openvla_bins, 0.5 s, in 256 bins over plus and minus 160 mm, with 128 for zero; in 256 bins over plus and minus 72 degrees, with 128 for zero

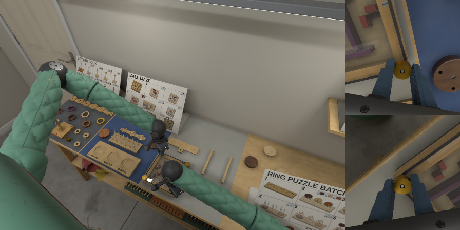R 5 371 938, 3 69 72, -61 -56 56, 24. L -67 208 1095, 3 69 73, -57 -58 58, 24. Base. Camera 989, -4 -68 -73

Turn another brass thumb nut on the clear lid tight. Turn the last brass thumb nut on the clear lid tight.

128 128 128 130 164 166 92 128 128 128 130 164 166 81 128 128 128
